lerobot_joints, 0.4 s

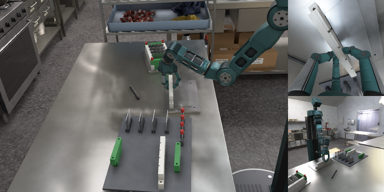R joints 21 27 88 -24 -83 -146, 521 -214 68, -2 0 -100, -52 86 1, 11, tips 0 -7 151, 24 14 152, -6 3 152. Torso joints 709. Base. Camera 490 1200 953, 9 -83 -55, -100 -7 -6
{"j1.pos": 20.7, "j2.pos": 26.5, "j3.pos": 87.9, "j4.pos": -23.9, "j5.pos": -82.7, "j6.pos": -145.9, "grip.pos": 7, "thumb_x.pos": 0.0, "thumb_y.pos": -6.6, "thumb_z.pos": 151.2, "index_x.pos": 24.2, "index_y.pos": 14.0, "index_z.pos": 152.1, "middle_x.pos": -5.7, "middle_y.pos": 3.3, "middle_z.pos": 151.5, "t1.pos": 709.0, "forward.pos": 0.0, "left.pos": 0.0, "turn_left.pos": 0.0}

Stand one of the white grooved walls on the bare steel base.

{"j1.pos": 20.6, "j2.pos": 26.5, "j3.pos": 87.5, "j4.pos": -23.9, "j5.pos": -82.3, "j6.pos": -145.7, "grip.pos": 11, "thumb_x.pos": 0.0, "thumb_y.pos": -10.0, "thumb_z.pos": 151.8, "index_x.pos": 26.9, "index_y.pos": 16.0, "index_z.pos": 152.6, "middle_x.pos": -8.4, "middle_y.pos": 5.0, "middle_z.pos": 152.0, "t1.pos": 709.0, "forward.pos": 0.1, "left.pos": 0.0, "turn_left.pos": 0.0}
